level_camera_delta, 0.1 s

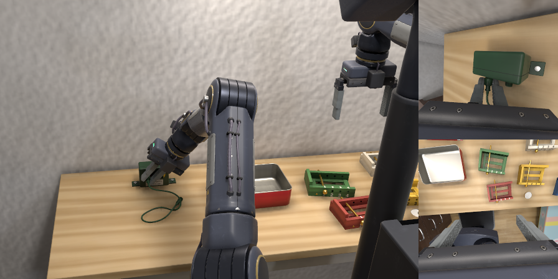R 368 476 1038, 0 100 0, 98 0 20, 110. L -148 755 1161, -60 79 9, 80 59 16, 15. Base. Camera 798, 1 47 88, 100 -3 0

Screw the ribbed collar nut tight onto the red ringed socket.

R500500500500500500500 L501503502494501530495 B500500500
